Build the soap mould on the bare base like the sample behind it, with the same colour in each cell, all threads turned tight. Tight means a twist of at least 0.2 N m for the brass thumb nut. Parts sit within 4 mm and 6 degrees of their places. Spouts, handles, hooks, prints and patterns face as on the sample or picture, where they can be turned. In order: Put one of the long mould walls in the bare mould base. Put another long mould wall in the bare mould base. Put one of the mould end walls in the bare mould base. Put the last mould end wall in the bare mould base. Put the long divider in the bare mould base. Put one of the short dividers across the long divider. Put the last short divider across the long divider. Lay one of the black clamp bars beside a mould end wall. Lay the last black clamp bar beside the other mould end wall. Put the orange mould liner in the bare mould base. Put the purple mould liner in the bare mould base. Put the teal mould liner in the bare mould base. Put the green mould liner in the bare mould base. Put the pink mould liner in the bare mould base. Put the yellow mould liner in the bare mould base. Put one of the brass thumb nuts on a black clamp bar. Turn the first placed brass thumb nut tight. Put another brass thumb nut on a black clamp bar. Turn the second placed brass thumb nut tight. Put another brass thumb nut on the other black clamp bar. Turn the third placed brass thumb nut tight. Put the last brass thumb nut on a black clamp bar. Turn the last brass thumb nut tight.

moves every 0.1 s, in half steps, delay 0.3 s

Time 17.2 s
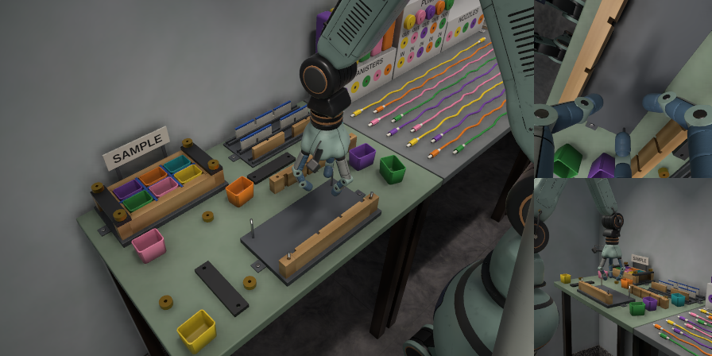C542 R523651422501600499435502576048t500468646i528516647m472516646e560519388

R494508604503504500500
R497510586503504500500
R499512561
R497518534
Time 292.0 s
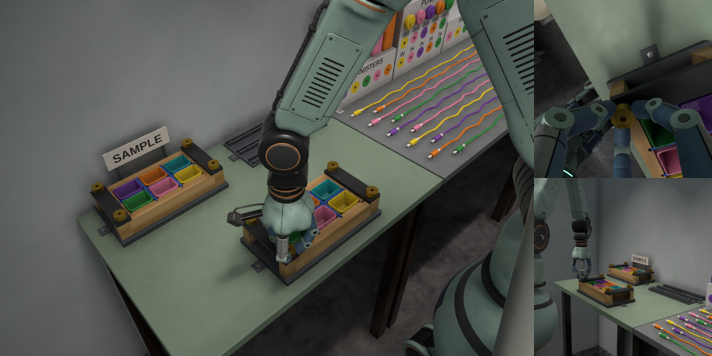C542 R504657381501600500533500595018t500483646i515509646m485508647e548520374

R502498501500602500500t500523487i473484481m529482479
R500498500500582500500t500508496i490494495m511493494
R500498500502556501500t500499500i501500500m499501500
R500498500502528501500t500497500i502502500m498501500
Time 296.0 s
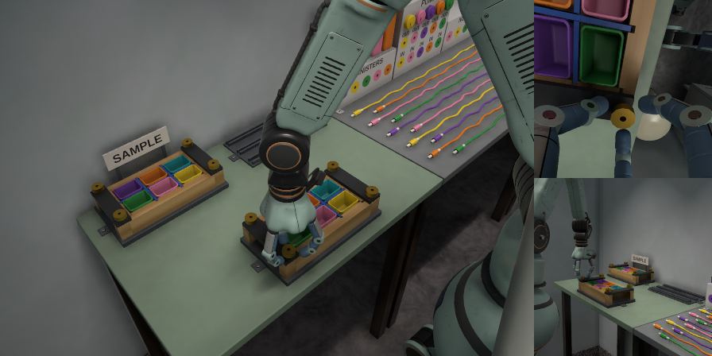C542 R504657381501600500544500410036t500475646i523513646m477514646e548520374

R500500500500434500500t500505500i496498500m504498500
R500500500500468500500t500502500i496498500m504498500
R501500498500496500500t500499500i496498500m504498500
R501500498500510500500t500501500i500499500m501500500
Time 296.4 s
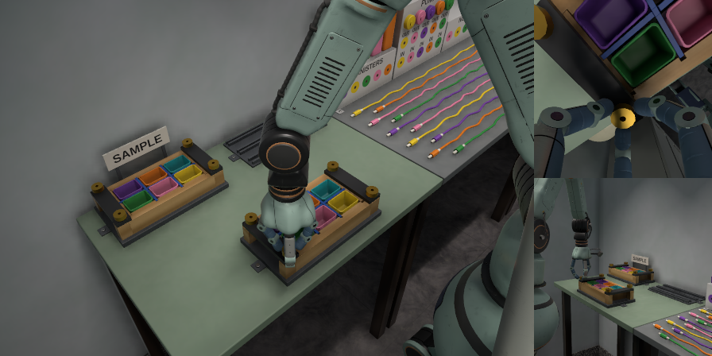C542 R504657381501600500591499458025t500480647i518511646m481511647e548520374

R500500500500526500500t500513494i487493493m513493493
R500500500500546500500t500525487i474486482m526485482
R500500500500568500500t500532479i464481470m535479470
R502498501500590500500t500530480m534479471
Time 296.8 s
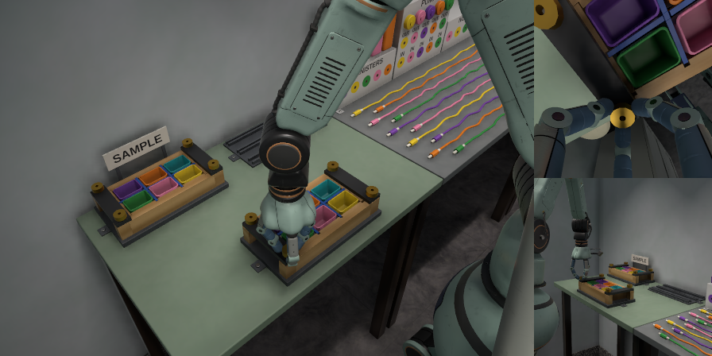C542 R504657381501600500592499460022t500481647i517509647m483510647e548520374

R503498500500602500500m533479472
R501498498500606500500i466481472
R501498498500608500500t500529482
R501498498500610500500
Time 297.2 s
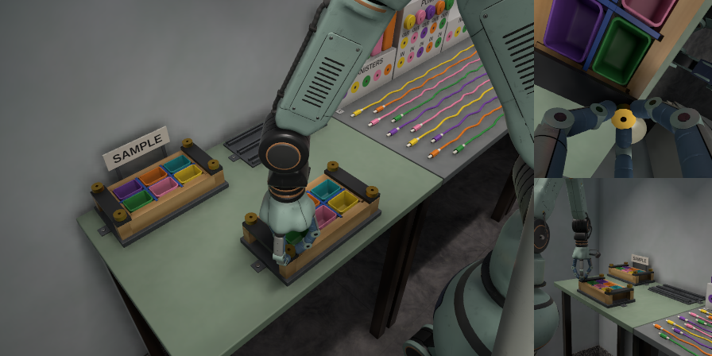C542 R504657381501600500555500417018t500484646i515508645m485510646e548520374

R500498500500608500500
R500498500500606500500
R500498500500608500500
R500498500500608500500
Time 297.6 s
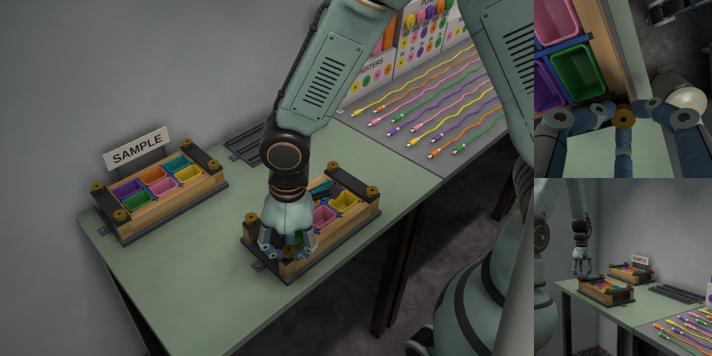C542 R504657381500600500477500403018t500484646i515508645m485509646e548520374

R500498500500610500500
R500498500500608500500
R500498500500606500500
R500498500500610500500
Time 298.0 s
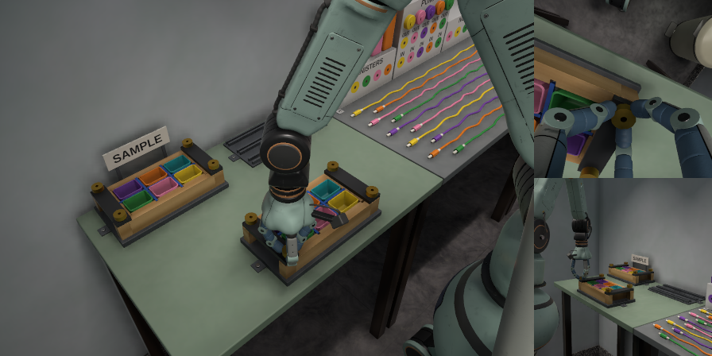C542 R505657381500600500413500451018t500484646i515508645m485510646e548520374

R500498500500610500500m533478472
R499498502500608500500
R499496502500608500500
R500496500500608500500
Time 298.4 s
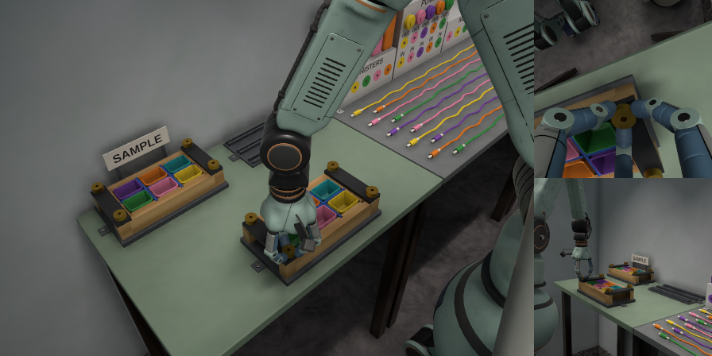C542 R505657381500600500405500530018t500484646i515508645m485510646e548520374

R500498500500608500500
R502498501500610500500
R502496501500608500500
R502496501500606500500
